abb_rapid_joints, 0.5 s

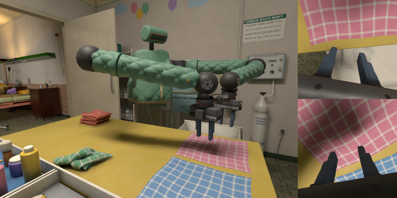R joints 94 22 -105 90 96 -75 -53, 813 38 900, -3 4 -100, 87 49 0, 40. L joints 90 52 -99 114 86 -79 2, 707 224 899, 2 -4 -100, -87 -49 0, 40. Torso joints 649. Base. Camera 1330 -298 1143, -97 20 -16, 21 98 -2
T_ROB_R: MoveAbsJ [94.2,21.6,-104.6,89.9,95.8,-75.1,-52.6], vmax, fine, tool0;
T_ROB_R: g_MoveTo 39.7;
T_ROB_L: MoveAbsJ [89.9,52.4,-99.2,114.4,85.6,-78.9,1.6], vmax, fine, tool0;
T_ROB_L: g_MoveTo 39.6;
Set_torso [648.7];
Set_base [0.0,0.0,0.0];

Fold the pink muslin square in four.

T_ROB_R: MoveAbsJ [91.8,19.0,-105.3,81.7,93.4,-75.3,-73.1], vmax, fine, tool0;
T_ROB_L: MoveAbsJ [88.0,47.1,-100.5,112.3,83.5,-79.1,21.1], vmax, fine, tool0;
Set_torso [654.2];
